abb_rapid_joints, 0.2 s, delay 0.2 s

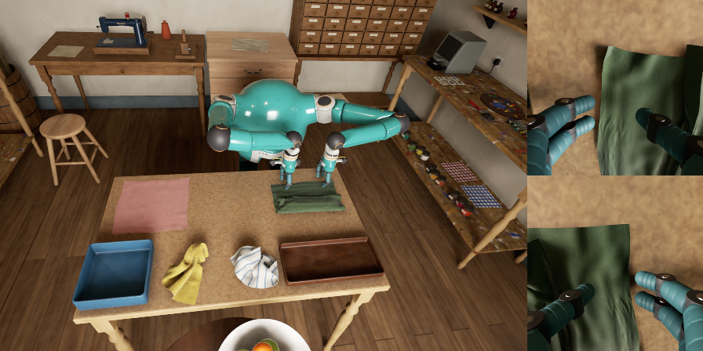R joints 129 38 -87 119 -80 77 108, 341 28 34, 0 -1 -100, -100 1 0, 40, tips 0 -29 146, 12 28 146, -12 28 146. L joints 106 83 -71 140 -79 84 81, 337 198 36, -8 -1 -100, 100 0 -8, 41, tips 0 29 146, 12 -28 147, -12 -28 147. Torso joints 370. Base. Camera 1290 -266 1000, -71 14 -69, 13 99 7
T_ROB_R: MoveAbsJ [129.2,37.6,-86.6,119.4,-80.3,76.7,108.5], vmax, fine, tool0;
T_ROB_R: g_MoveTo 40.2;
T_ROB_R: Set_thumb [0.0,-29.4,145.8];
T_ROB_R: Set_index [11.5,28.1,146.2];
T_ROB_R: Set_middle [-11.5,27.7,146.4];
T_ROB_L: MoveAbsJ [106.2,83.0,-71.4,139.9,-78.9,84.0,81.4], vmax, fine, tool0;
T_ROB_L: g_MoveTo 40.7;
T_ROB_L: Set_thumb [0.0,29.5,145.6];
T_ROB_L: Set_index [11.5,-28.2,147.0];
T_ROB_L: Set_middle [-11.5,-28.4,146.9];
Set_torso [370.1];
Set_base [0.0,0.0,0.0];

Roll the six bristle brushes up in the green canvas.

T_ROB_R: MoveAbsJ [128.2,36.9,-87.7,119.9,-82.1,75.8,109.6], vmax, fine, tool0;
T_ROB_R: g_MoveTo 38.1;
T_ROB_R: Set_thumb [0.0,-28.4,144.8];
T_ROB_R: Set_index [11.5,27.3,146.9];
T_ROB_R: Set_middle [-11.5,26.9,146.6];
T_ROB_L: MoveAbsJ [106.5,82.6,-74.1,143.5,-84.2,81.6,85.4], vmax, fine, tool0;
T_ROB_L: g_MoveTo 38.1;
T_ROB_L: Set_thumb [0.0,28.5,145.6];
T_ROB_L: Set_index [11.5,-27.6,147.0];
T_ROB_L: Set_middle [-11.5,-27.1,146.9];
